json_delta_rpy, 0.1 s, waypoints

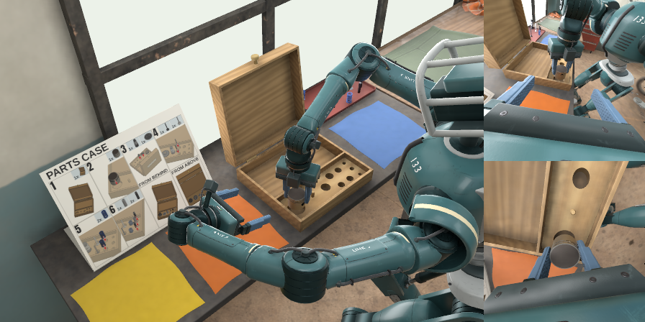R 404 77 876, -1 0 -100, -100 -3 1, 49. L 469 245 981, -38 -85 -37, -91 41 0, 110. Base. Camera 99 956 1907, 34 -63 -69, -90 -43 -5

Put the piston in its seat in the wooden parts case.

{"right": {"position": {"x": 0.3, "y": -0.2, "z": -15.6}, "rotation": {"roll": -0.1, "pitch": 0.0, "yaw": 0.5}, "grip": 0.34}, "left": {"position": {"x": -0.3, "y": -0.2, "z": 0.6}, "rotation": {"roll": 0.2, "pitch": -0.2, "yaw": -0.2}}, "base": {"forward": 0.1, "left": 0.3, "turn_left": 0.0}}
